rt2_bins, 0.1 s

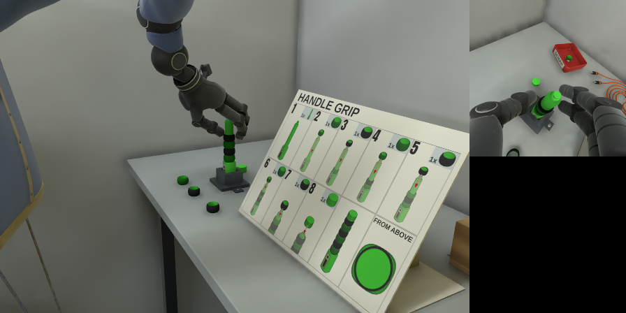R 587 277 147, 49 49 -72, 83 -52 21, 37, tips 0 -30 177, 15 29 178, -15 29 179. Camera 521 -776 431, 7 94 -32, 100 -8 0

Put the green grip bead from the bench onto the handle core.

0 128 128 139 128 128 128 191 128 128 128 128 128 128 128 128 128
